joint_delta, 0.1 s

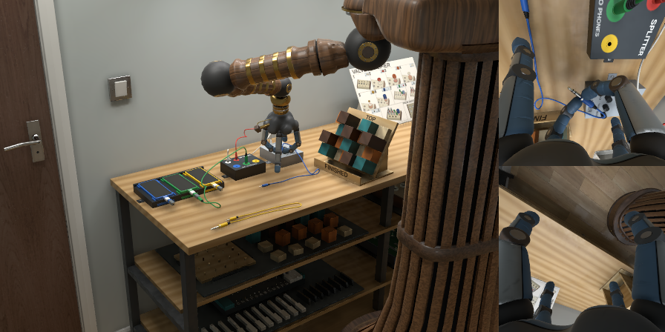R joints 100 83 -89 134 85 -96 -57, 412 -497 283, 0 0 -100, 0 100 0, 195, tips 0 -110 179, 109 0 179, 0 109 179, -109 0 179. L joints 59 77 -112 112 66 -68 -62, 617 249 72, 12 -8 -99, 53 85 -1, 6, tips 0 13 162, 124 0 174, 0 -13 162, -116 0 177. Torso joints 406. Base. Camera -1331 1166 938, 85 -34 -39, -38 -93 -1

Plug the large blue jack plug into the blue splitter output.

R500501501500501500500500t500500500i500500500m500500500r500500500 L494496491490491512502494t500494496i506500496m499506496r500500500 T499 B500500500
